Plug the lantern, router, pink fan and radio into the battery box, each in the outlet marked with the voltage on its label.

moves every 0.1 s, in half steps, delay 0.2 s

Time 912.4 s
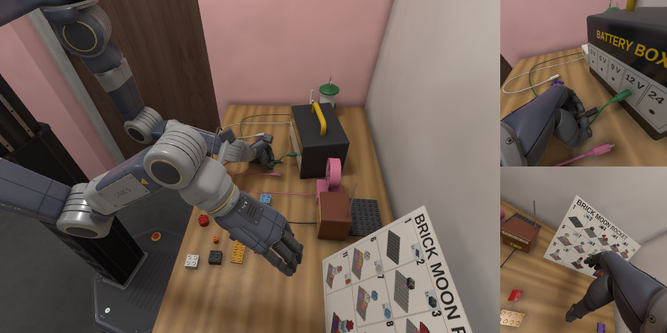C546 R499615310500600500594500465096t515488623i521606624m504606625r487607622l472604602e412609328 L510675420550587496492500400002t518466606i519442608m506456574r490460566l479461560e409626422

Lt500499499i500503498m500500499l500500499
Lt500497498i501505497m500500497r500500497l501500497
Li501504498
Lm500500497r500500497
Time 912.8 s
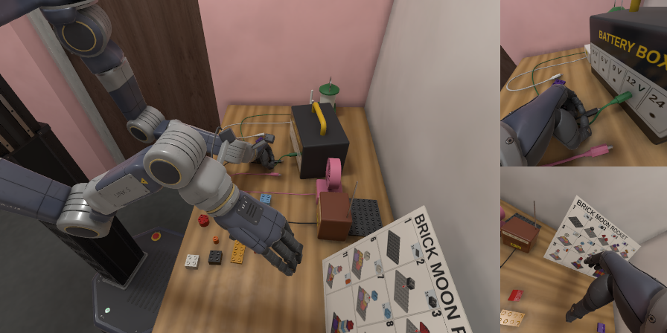C546 R499615310500600500594500465096t515488623i521606624m504606625r487607622l472604602e412609328 L510675420550587498495500400000t518465607i519445609m506456574r490460566l479461560e410626423

Li501504498m500500497r500500497l500500497
Lm500500497
Lm500500497r500500497
Lt500496499m500500497r500499498l500499498
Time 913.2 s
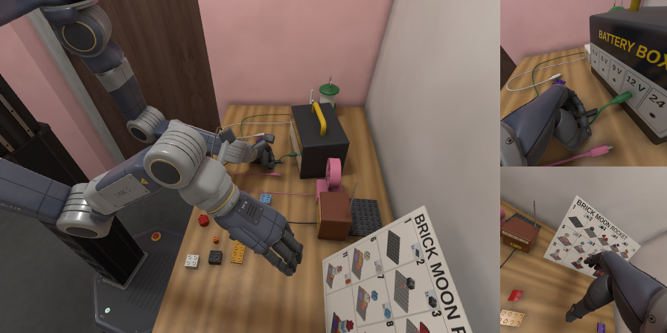C546 R499615310500600500594500465096t515488623i521606624m504606625r487607622l472604602e412609328 L510675420550587498495500400000t517466606i519445608m506456570r490460562l479461557e410626423

hold
hold
L500486512m500499499r500499499l500499499
L501474526498498500500
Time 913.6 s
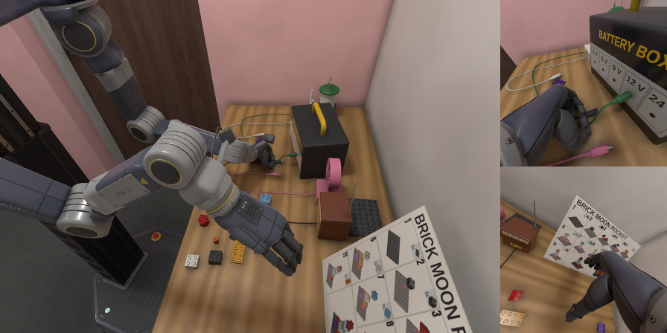C546 R499615310500600500594500465096t515488623i521606624m504606625r487607622l472604602e412609328 L510675420550587498495500400000t517465606i519445608m506456566r490460559l479460554e410626423

L503472540496494499500
L505474550494490499500
L510468547492486499500
L513464538490484500500
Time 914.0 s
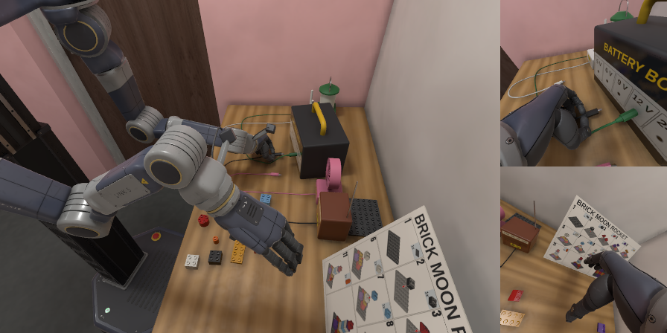C546 R499615310500600500594500465096t515488623i521606624m504606625r487607622l472604602e412609328 L511670427550586497498498400000t517465607i519445608m506455566r490459559l478459553e409626423

L512470524490486500500
L508478513494490499500
L503486506498494498500
hold
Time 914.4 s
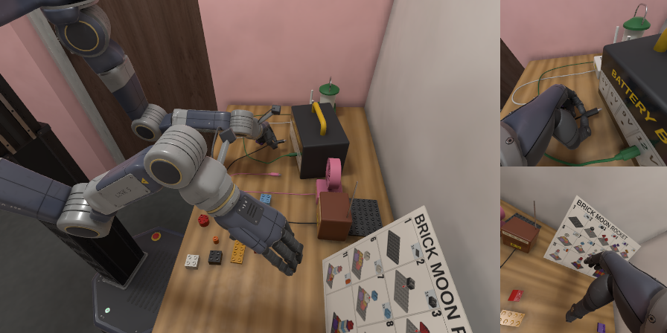C546 R499615310500600500594500465096t515488623i521606624m504606625r487607622l472604602e412609328 L514664434551586496509490401000t517465607i519445608m506455566r490459559l478459553e413626424

hold
hold
hold
L514498501498504513500e535492516
L527498503498508523500
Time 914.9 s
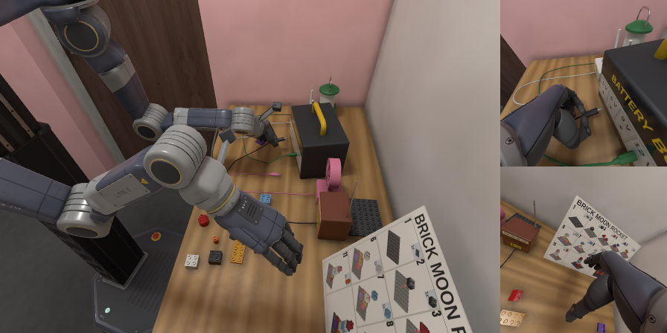C546 R499615310500600500594500465096t515488623i521606624m504606625r487607622l472604602e412609328 L514663435551586496511490401000t517465607i519445608m506455566r490459559l478459553e414625424

L523496504499506518500
L514498499
L508496501
L506496499
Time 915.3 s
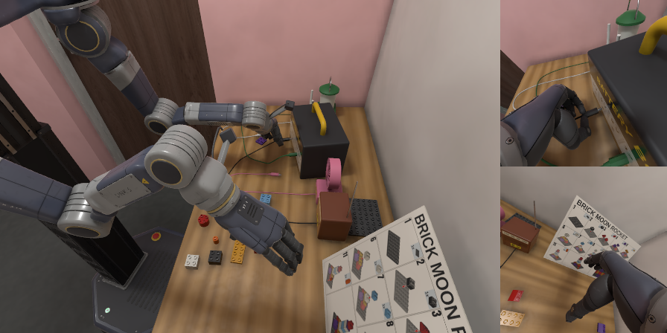C546 R499615310500600500594500465096t515488623i521606624m504606625r487607622l472604602e412609328 L519663435540591494508490401000t517465607i519445608m506455566r490459559l478459553e423623427

L504498499
hold
L502498498
hold
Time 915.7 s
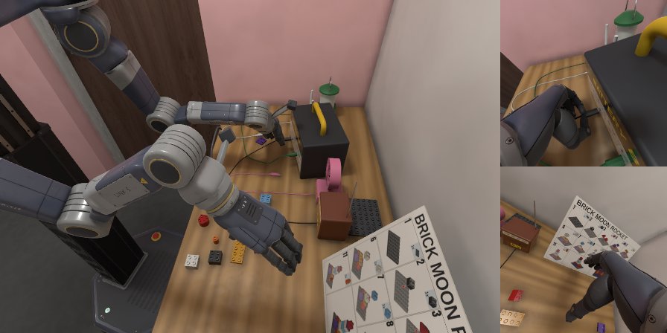C546 R499615310500600500594500465096t515488623i521606624m504606625r487607622l472604602e412609328 L520663436540591494508490401000t517465607i519445608m506455566r490459559l478459553e425622427

Lt502495497i501505497r500499500
L502498500t502491495i501509495
L504498499t502487493i502512493m500500499r499499499
L504498497m500500498r499499498l500500499
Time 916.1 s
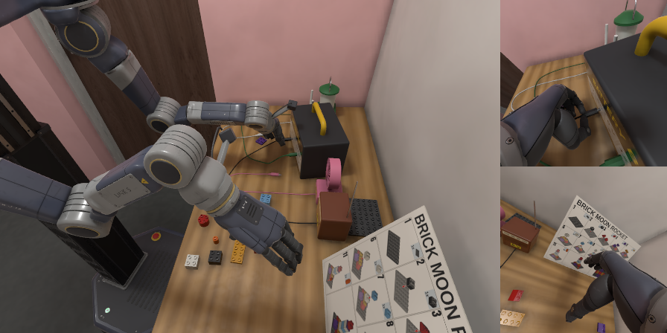C546 R499615310500600500594500465096t515488623i521606624m504606625r487607622l472604602e412609328 L520663435540591494508490401000t517465606i519445608m506455566r490458559l478459553e425622427

L506498497l500499498
Li502512493r500499498
L506496497m500500499
hold
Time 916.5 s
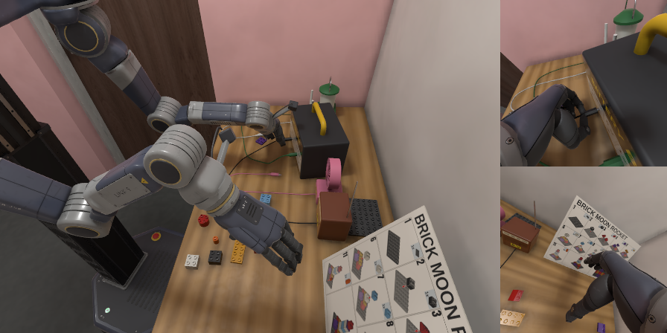C546 R499615310500600500594500465096t515488623i521606624m504606625r487607622l472604602e412609328 L521664435540592494508490401000t517463606i519446608m506455564r490457557l478458552e425622427

hold
L506494497
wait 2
L507494495
L511494494
L513494494
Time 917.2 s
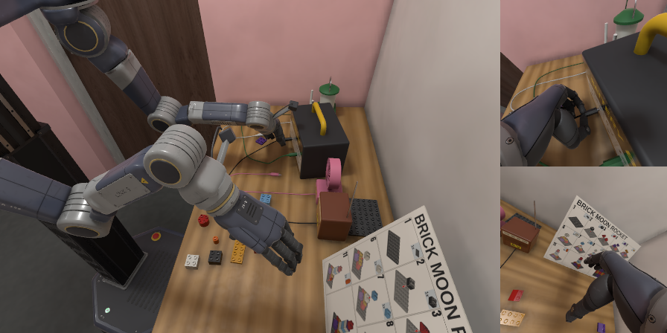C546 R499615310500600500594500465096t515488623i521606624m504606625r487607622l472604602e412609328 L521664435540592494509490401000t517463606i520446608m506455563r490457556l478458551e426622427

L511494494
L511494494
L513494494
hold
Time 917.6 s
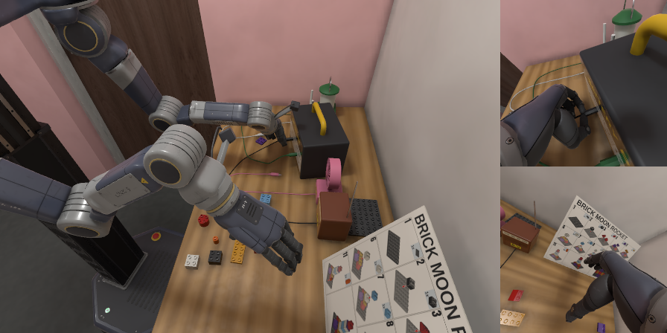C546 R499615310500600500594500465096t515488623i521606624m504606625r487607622l472604602e412609328 L522663435540592494509490401000t517463606i520446608m506455563r490457556l478458551e427621427

hold
hold
L508494497
L504496497
L498500500
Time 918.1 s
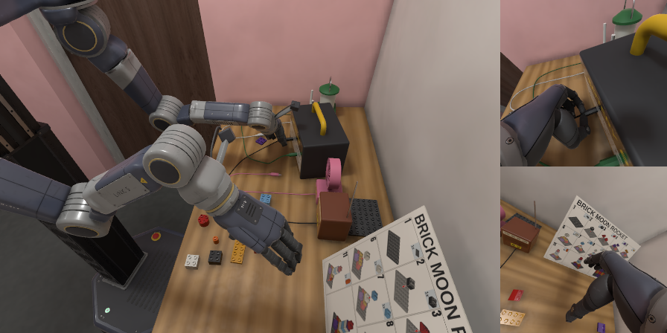C546 R499615310500600500594500465096t515488623i521606624m504606625r487607622l472604602e412609328 L522663435540592494509489401000t517463606i520446608m506455563r490457556l478458551e427621427

L494500501
L494500499
L496500499
hold
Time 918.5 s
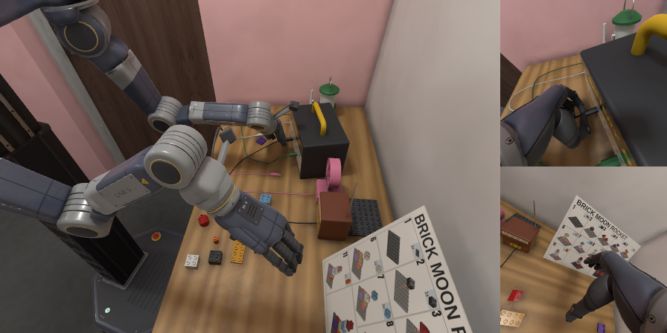C546 R499615310500600500594500465096t515488623i521606624m504606625r487607622l472604602e412609328 L522664435540591494508489401000t518463606i520447608m506455563r490457556l478458551e426622427

hold
Lt501490494i501511493
Lt500497498i500503497m500501505r500502504l500500502
Lt500504500i499493499m500500506r500503508l501502504
Lt500507502i499489501m500502508r500502506l501502505
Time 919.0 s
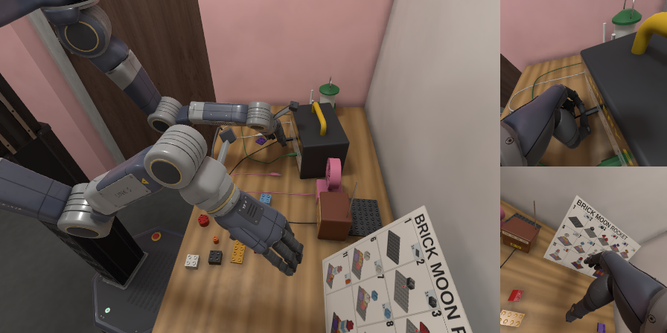C546 R499615310500600500594500465096t515488623i521606624m504606625r487607622l472604602e412609328 L521664435540591494508490401000t518463606i520447608m506455563r490457556l478458551e426622427

L498498500t499508502i498489501m500500507
Lt499505501i498494501r500500502
Lr500500502l500500502
Lt500500499i500501500r500500502
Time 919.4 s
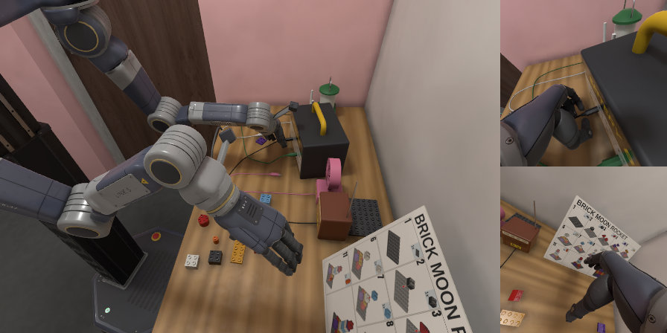C546 R499615310500600500594500465096t515488623i521606624m504606625r487607622l472604602e412609328 L521664435540591494508490401009t518470607i518436608m506457572r490460563l479460556e426622427

Li500501500r500500502l500500502
hold
hold
Ll500501501
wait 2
L484478499l501500500
L468462504502504500500
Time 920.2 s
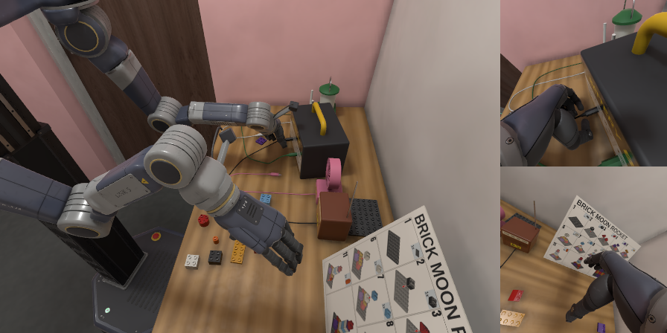C546 R499615310500600500594500465096t515488623i521606624m504606625r487607622l472604602e412609328 L521664435540591494508490401010t517471606i518436608m506456574r490460566l478461559e426622427

L451470523503512495500
L437486544506522491500
L428494554508526488500
L427498556508528488500
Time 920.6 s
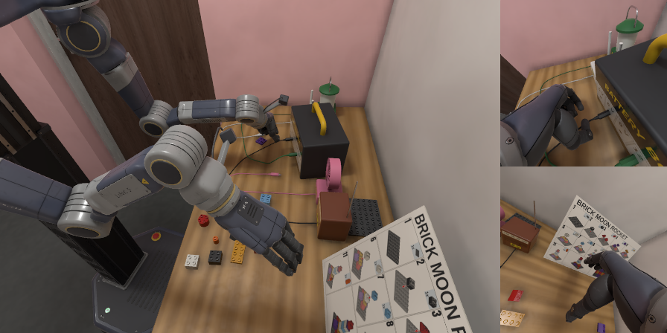C546 R499615310500600500594500465096t515488623i521606624m504606625r487607622l472604602e412609328 L514658439542590492501491400010t517471606i518436608m506456574r490460566l479461559e418624427

L429502555508526488500
L433508555506520491500
L438514550505512495500
L447518544504504497500
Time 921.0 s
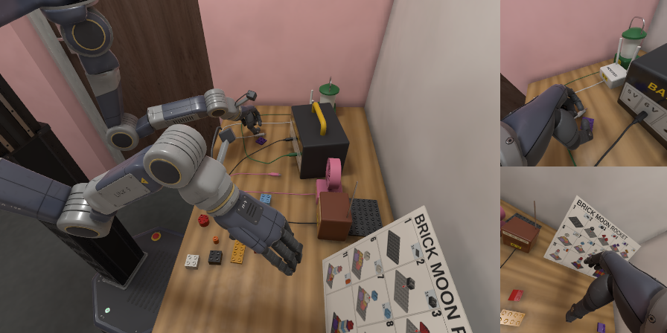C546 R499615310500600500594500465096t515488623i521606624m504606625r487607622l472604602e412609328 L498659451547587489481498402010t517471606i518436608m506456574r490460566l479461559e394627416

L461514531
L475510519
L487504508
hold
